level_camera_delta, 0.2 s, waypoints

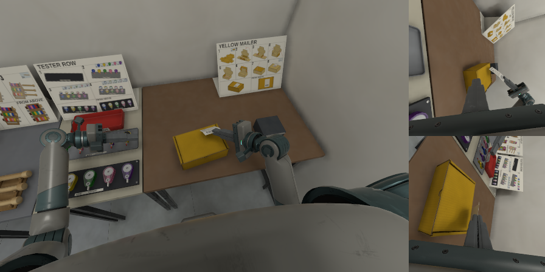R 51 584 384, -64 52 57, -19 -82 54, 0. L -301 608 372, 85 42 31, 40 -91 15, 0. Base. Head -12 58. Camera 764, 0 85 53, 100 0 0

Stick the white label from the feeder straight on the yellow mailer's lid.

R447502501500497500499 L500500500 B500500500
